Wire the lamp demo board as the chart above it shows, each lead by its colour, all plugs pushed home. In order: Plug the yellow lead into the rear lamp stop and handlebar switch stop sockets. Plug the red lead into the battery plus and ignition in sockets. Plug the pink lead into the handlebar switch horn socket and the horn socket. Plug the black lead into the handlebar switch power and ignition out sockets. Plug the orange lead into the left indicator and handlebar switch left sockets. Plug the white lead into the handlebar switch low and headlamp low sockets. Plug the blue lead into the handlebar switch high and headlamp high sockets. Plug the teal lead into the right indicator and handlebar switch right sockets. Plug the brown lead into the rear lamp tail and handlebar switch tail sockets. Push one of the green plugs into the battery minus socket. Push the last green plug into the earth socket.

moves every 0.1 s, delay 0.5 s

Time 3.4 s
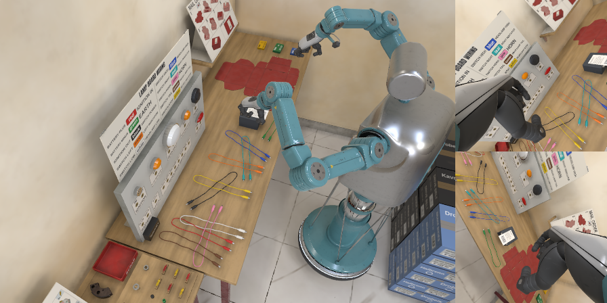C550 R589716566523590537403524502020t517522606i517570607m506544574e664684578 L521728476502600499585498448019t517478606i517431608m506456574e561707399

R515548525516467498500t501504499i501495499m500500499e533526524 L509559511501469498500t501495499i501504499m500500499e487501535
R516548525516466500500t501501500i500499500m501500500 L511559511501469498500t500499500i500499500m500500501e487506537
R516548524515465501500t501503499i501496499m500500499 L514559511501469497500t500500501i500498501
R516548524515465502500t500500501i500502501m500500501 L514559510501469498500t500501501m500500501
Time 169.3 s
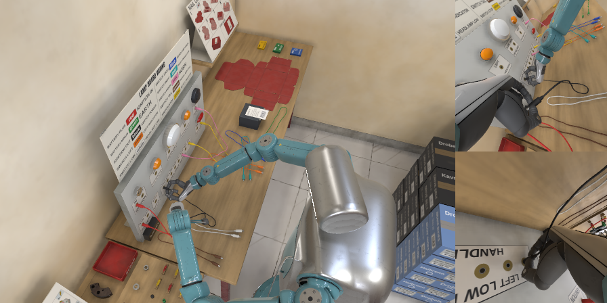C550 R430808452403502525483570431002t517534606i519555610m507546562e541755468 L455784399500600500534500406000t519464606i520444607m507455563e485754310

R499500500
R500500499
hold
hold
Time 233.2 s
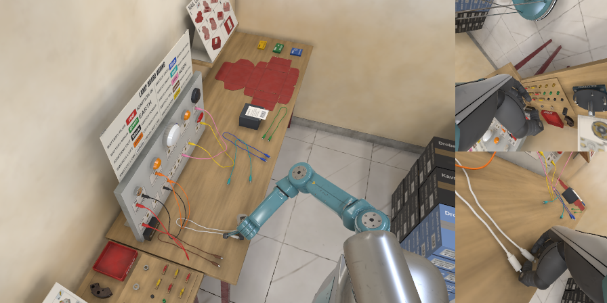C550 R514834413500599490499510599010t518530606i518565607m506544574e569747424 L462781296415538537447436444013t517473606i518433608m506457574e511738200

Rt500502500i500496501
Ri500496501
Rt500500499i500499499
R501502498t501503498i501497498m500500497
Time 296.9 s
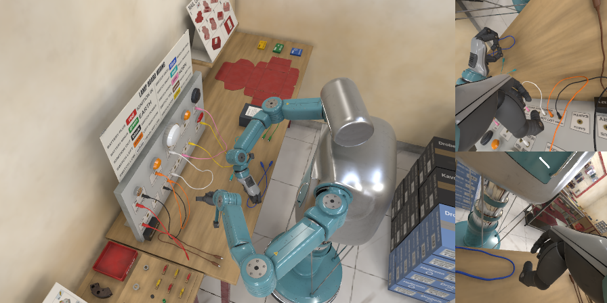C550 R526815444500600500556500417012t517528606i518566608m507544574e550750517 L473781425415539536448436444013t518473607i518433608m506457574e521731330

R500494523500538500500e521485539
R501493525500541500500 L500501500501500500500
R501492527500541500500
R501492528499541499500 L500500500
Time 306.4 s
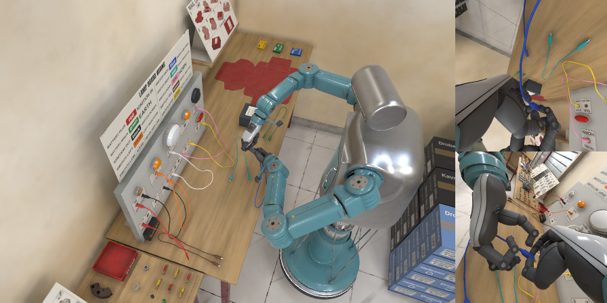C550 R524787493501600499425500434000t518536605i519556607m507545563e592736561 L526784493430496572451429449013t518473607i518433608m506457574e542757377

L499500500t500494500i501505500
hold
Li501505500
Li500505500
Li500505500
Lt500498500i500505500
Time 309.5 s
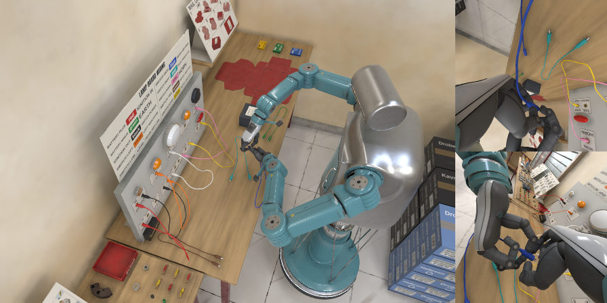C550 R524787493501600499425500434013t517527607i517566607m507543568e592736561 L526784493430496572451429449001t518465606i519444608m506455563e541756377

R497474517
R495477532501502500500 L501500499
R502500532501507500500 L506500494
R513529522500511500500 L511501487
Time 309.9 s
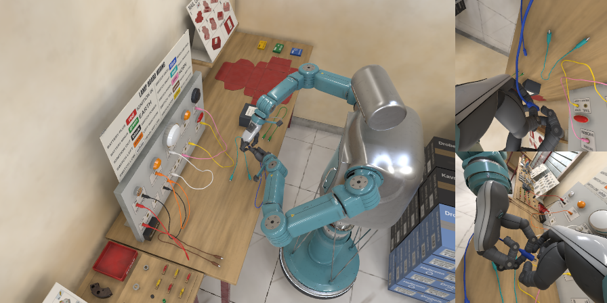C550 R524786493501600499425500434013t517527606i517567608m506543573e592735561 L526784493430496572451429449001t518465606i519444608m506455563e541757377

R522547510500514500500e521519514 L501500485498499498500
R525551502500515500500e517520509 L482498489496497496500
R525552500500515500500 L467496496493494494500i502511493
R525553502500515500500 L459496502491492492500
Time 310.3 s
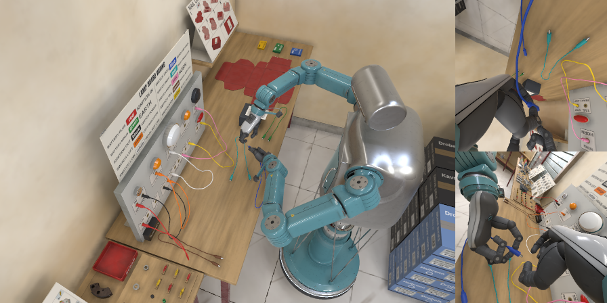C550 R522777502500600500423500436013t517527606i517566608m507544574e596732565 L526784493430496572451429449001t518465606i519444608m506455563e542757376

R523548505500515501500 L463497505492493492500t501489495i503512492
R519542509501515501500 L470497505493494493500t501487494i503514491
R514533510501511500500 L482498502495496495500t501490496i503511493m500499499
R510524508500507500500 L493499500t501492496i502510494
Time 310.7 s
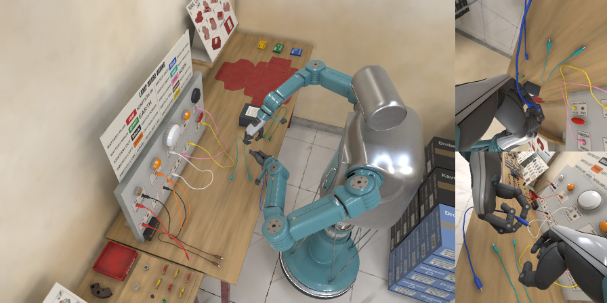C550 R532796506501600500412500453013t517528606i517566608m507544574e604741570 L523784487428502569450429450001t518465606i519444608m506455563e540751374

R506513505
R502505502
hold
hold
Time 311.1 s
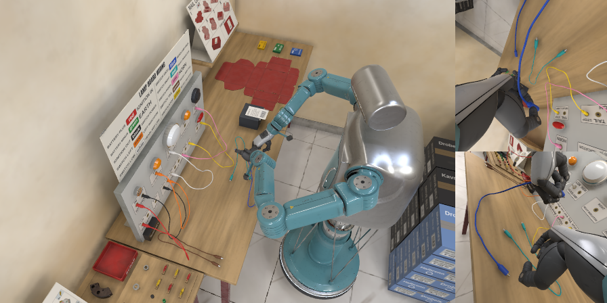C550 R541816509500600500404500473013t517528606i517566608m507544574e611753570 L508783489423517561447429453001t518466606i518444608m506455563e535740381

R501510496500502500500
R502520493500504500500
R503525493500505500500
R502524495500505500500e499514491
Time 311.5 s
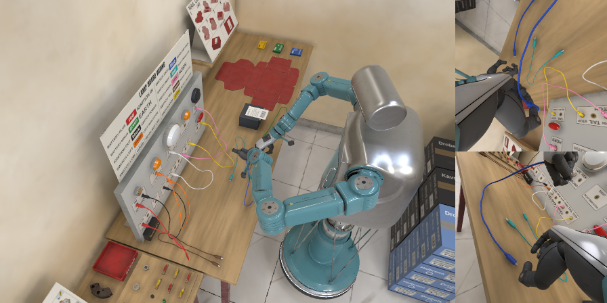C550 R543821511500600500403500477013t517528606i517566608m507544574e613755570 L507783488423519560447429453002t518466606i518444608m506454562e535739381

R501520497500504500500e499510493
R500515499
R500508500
hold
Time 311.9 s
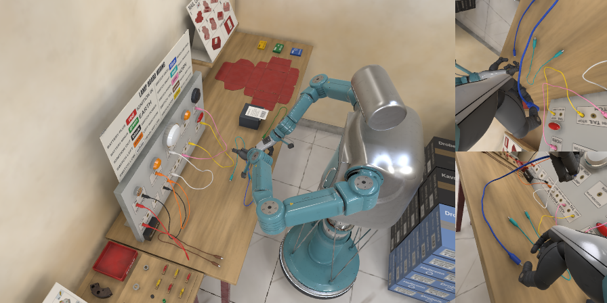C550 R543827509500600500402500481013t517528606i517566608m507544574e613760567 L507783488423519560447429453002t518466606i519444608m506454562e535740381

hold
Rt500503500i500498501
Rt500505500i500496501
hold
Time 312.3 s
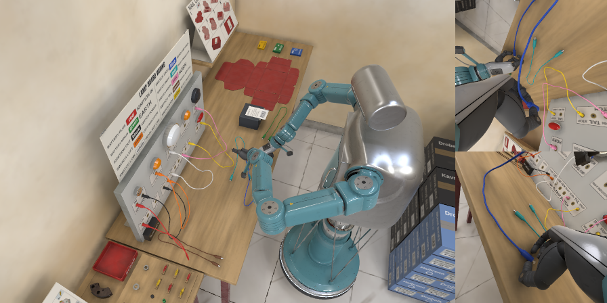C550 R543834508500600500401500485012t517527606i518565607m507544574e613763565 L507783488423519560447429453002t518466606i519444608m506454562e535740381

Ri500496500
Rt500502500i500495500
hold
Rt500502500i500496501
Rt500503500i500496501
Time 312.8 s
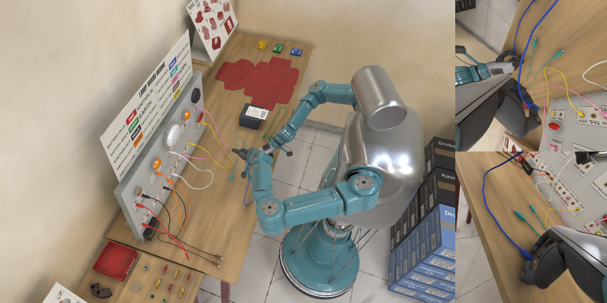C550 R543834508500600500401500485007t517531606i518563607m507544574e613763565 L507783488423519560447429453002t518466606i519444608m506454562e535740381

Rt500499500i500500501
Rt501504497i501496497m500500499
Rt502510494i502491494m500500497
Rt502514492i503487492
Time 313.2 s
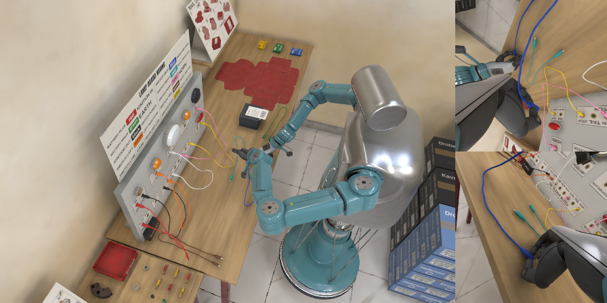C550 R543834508500600500401500485003t517533606i518559607m507544574e613763565 L507783488423519560447429453002t518466606i519444608m506454562e535740381

R501500500t501512494i502488494m500500497
R501492500t501513494i502487494m500500497
R500482500m500500497
R499469500500499500500i499487493m500500497
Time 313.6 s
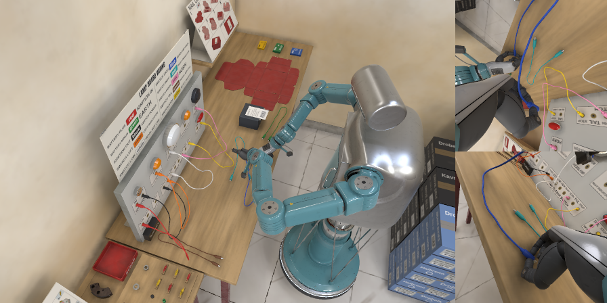C550 R544834508500600500401500485000t518535605i519557606m507544573e613763565 L507783488423519560447429453002t518466606i519444608m506454562e535740381

R500458500500497500500t503513493i499487492m500500497 L499499499500499501500
R500447500500493500500e496470514 L497493492502497502500
R499440500500490500500m500500497e495463515 L494487485504495504500t500492497i502510493
R495437500500489499500 L490481477506493506500
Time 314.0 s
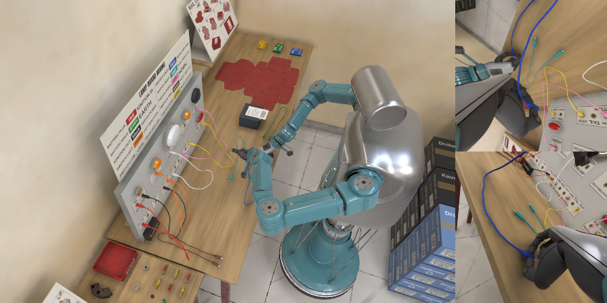C550 R544831508500600500401500485000t516536605i522556607m507544569e613762566 L507783489423519560447429453002t518466606i519444608m506454562e535740381

R489438501500488499500 L489478474507491508500
R476444503500488499500t504513493m500501498 L489479475506491508500
R464451505500488500500 L491483480504493506500t501491496i502511493
R459461506500488500500 L494490489502496504500t501492497i502510494
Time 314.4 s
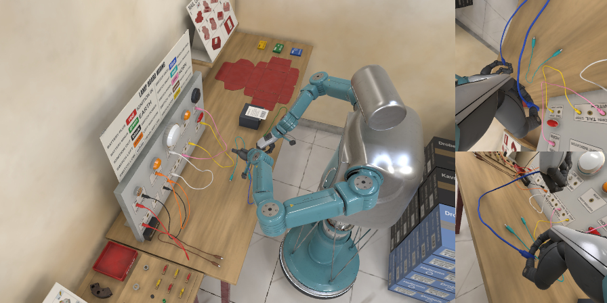C550 R544809508499600500403499477000t517536605i520556607m507544566e612750572 L506780485420514558451429449002t518466606i518444608m506454562e536741377

R461470505500488500500
R469478504499491500500 Li500510493
R478484503499494500500 Lt502491496
R489492502500497500500 L501500500i501511492
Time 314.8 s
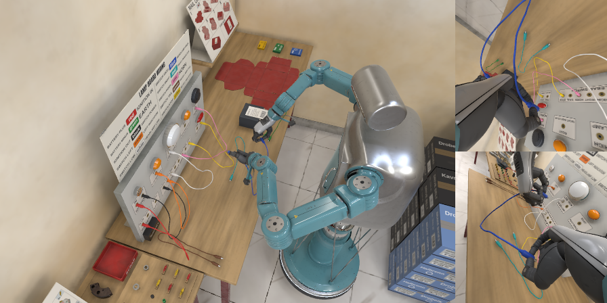C550 R534785509500600500408500460000t518536605i520556607m507545563e606737572 L501771475412501548465429438002t518466606i520444608m506454562e540743368

Lt502490496
Li497511492
L500500500t503489495
hold
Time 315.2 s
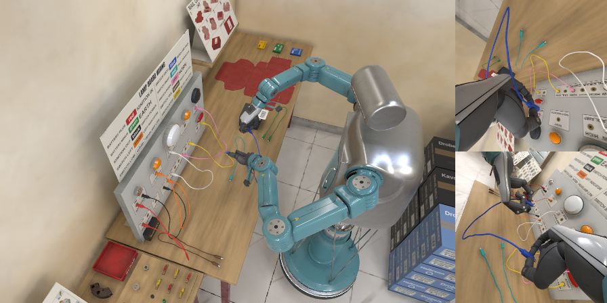C550 R520775511500600499415500447000t518536605i520556607m507545563e598732567 L501770474412500547467429438001t517466606i525445608m506454562e540743367

hold
R500500500
hold
Lt501492496i502509494 B505503500
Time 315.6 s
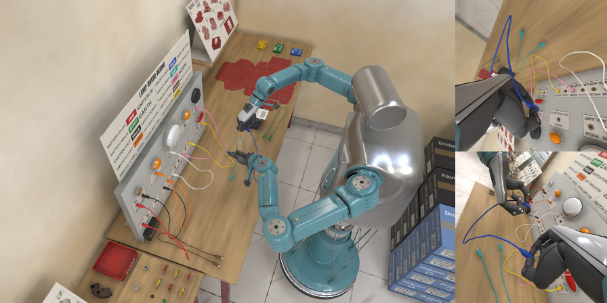C550 R520774511500600500415500447000t518536605i520556607m507545563e598732567 L501770474412500547467429438002t518466607i519444608m506454562e540743367

B516510500
B529518500
B537523500
B539524500
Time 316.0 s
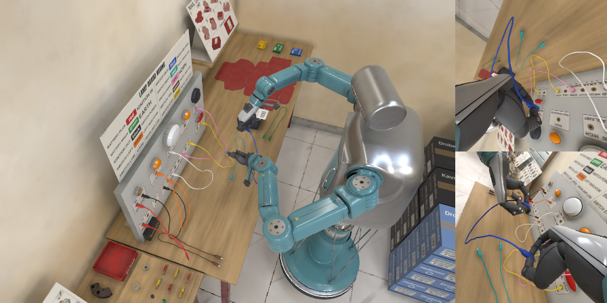C550 R520774511500600500415500447000t518536605i520556607m507545563e598732567 L501770474412500547467429438002t519466607i519444608m506454562e540743367

B533521500
B521514500
hold
hold
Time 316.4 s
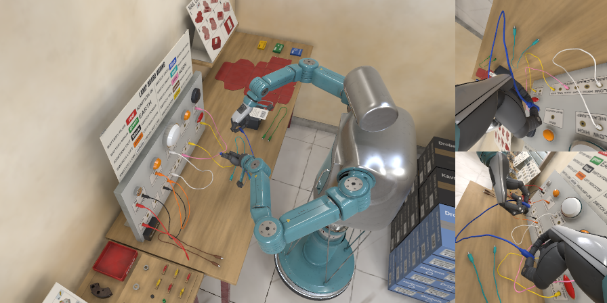C550 R507774508500600500415500447000t518536605i520556607m507545563e585732564 L488770470412500547467429438002t519466607i519444608m506454562e527743364

hold
hold
hold
hold
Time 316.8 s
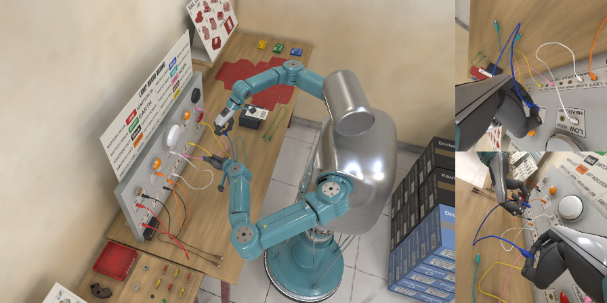C550 R494774505501600500415501447000t518536605i520556607m507545563e573732561 L475771467412500547467429438002t519466607i519444608m506454562e515743361

hold
hold
hold
R497511503 L500514501500499500500
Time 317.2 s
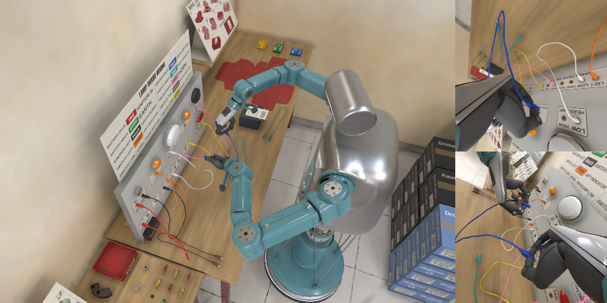C550 R495774505500600500415500447000t518536605i520556607m507545563e574732561 L477770468412500547467429438002t519466607i519444608m506454562e516743361

R494522506t502513494i502486491 L502529502500498499500
R493526507 L502543502499497499500
R494522506 L500551503499496499500
R496512503 L492554506500496499500
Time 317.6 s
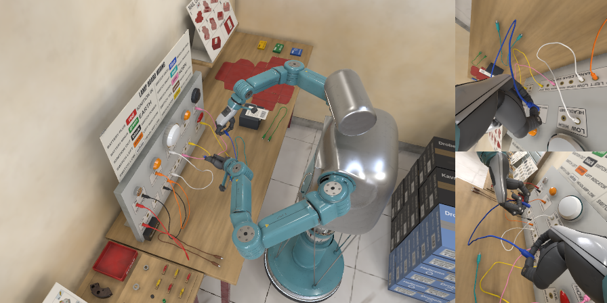C550 R496774505500600500415500447000t518536605i520556607m507545563e574732561 L477770468412500547467429438002t519466607i519444608m506454562e516743361

R499504501 L481552510500496499500t500491496i502510494
L466541514499495499500t500488494i502512492
L454528517499495498500t501486493i503513491
L451516518500496498500t501485492i503515489
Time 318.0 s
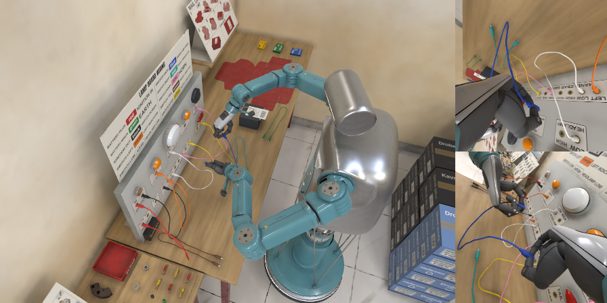C550 R493784508501600500415500447000t518536606i519556607m507545563e573737560 L477787469410501543469429437002t519466607i519444608m506454562e519755364

L454508516500497499500t502482490i502517489
L463503512t503480488i504519488
L473500509
L486499505i504519487
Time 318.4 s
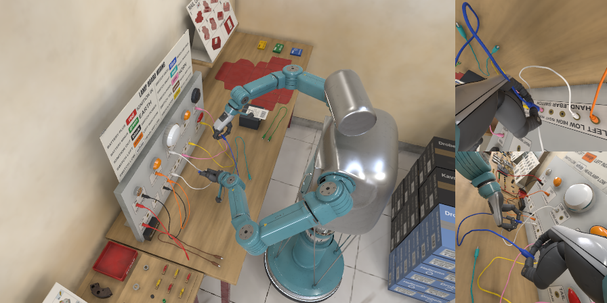C550 R493785508500600500415500447000t518536606i519556607m507545563e573737560 L463805474407503537472429435002t518466606i521444608m506454562e520763377

L495498502t502479487
Lt502482490i504516489
Lt501486493i502513492m500500499
Lt501489495i502510494
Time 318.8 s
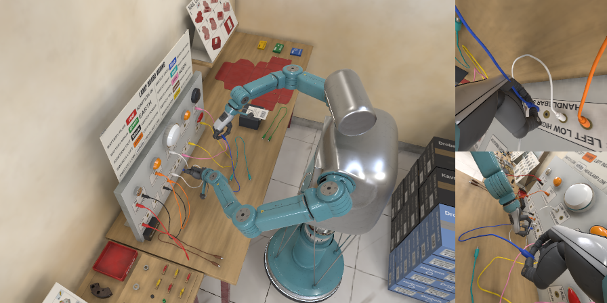C550 R493785508500600500415500447000t518536606i519556607m507545563e573737560 L447808479406503535473429434002t518466607i519445609m506455562e517761390

hold
Lm500500501
hold
hold
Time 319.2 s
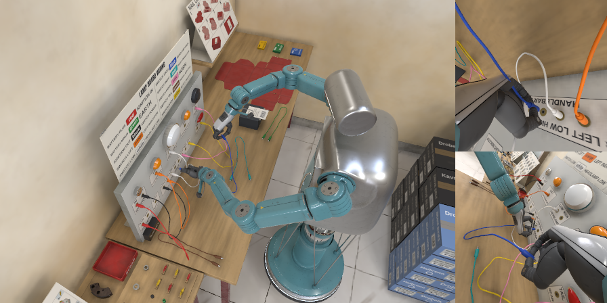C550 R493785508500600500415500447000t518536606i519556607m507545563e573737560 L446808480406504535473429434002t518466607i519445609m506454562e517760391

L497501501500502500500t502488494i502511493
L494501502500503500500
L493501503500503500500
L494500503
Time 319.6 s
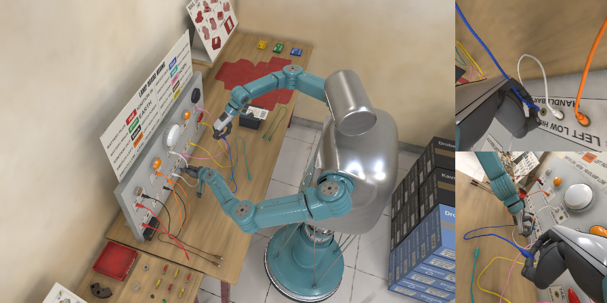C550 R493785508500600500415500447000t518536606i519556607m507545563e573737560 L446808480406504535473429435002t517466607i519445609m506455562e517760391

L495499502
L496500501t502487493i501512492
L496501501i501513492
L495501501t502486493
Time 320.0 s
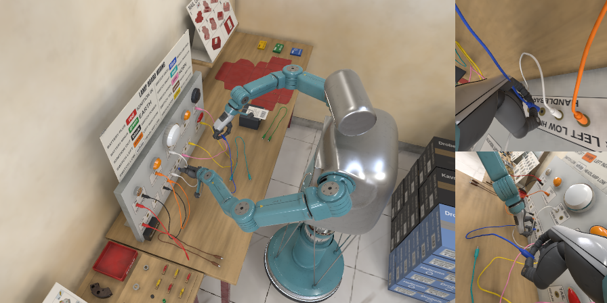C550 R493785508500600500415500447000t518536606i519556607m507545563e573737560 L444808481407504538471429435002t517466607i520445609m506454562e516759393

L495500501
L494499501t503484491i502515490
L493500501t503482490i502517488
L492500501t503480489i503518487
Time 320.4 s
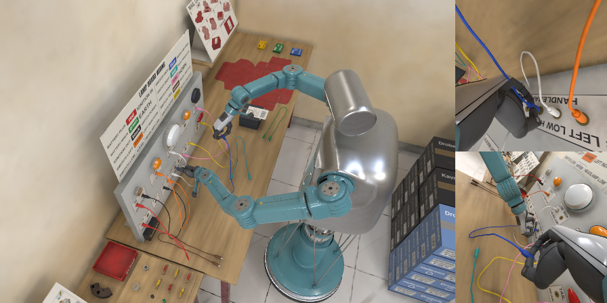C550 R493785508500600500415500447000t518536606i519556607m507545563e573737560 L442808482408504538471429436002t517466607i520445609m506454562e516757395

L491499501t503479488i504520486
L490499502
L489499502
L491499501
